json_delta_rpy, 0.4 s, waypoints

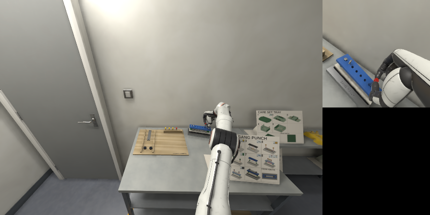R 727 -518 124, 3 0 -100, 97 -25 3, 0, tips 25 50 154, 26 82 156, 9 63 91, -14 59 82, -31 59 74. Base. Camera 30 129 756, 85 -24 -46, -27 -96 0

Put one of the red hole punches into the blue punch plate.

{"arm": {"position": {"x": 0.5, "y": 0.1, "z": -13.3}, "thumb": {"thumb_x": 0.5, "thumb_y": 3.4, "thumb_z": -1.2}, "index": {"index_x": 1.0, "index_y": -3.5, "index_z": -0.9}, "middle": {"middle_x": 0.0, "middle_y": -0.5, "middle_z": 0.8}, "ring": {"ring_x": 0.0, "ring_y": -0.5, "ring_z": 0.3}, "little": {"little_x": 0.7, "little_y": -0.4, "little_z": 0.4}}, "base": {"forward": 0.1, "left": -0.1, "turn_left": 0.0}}
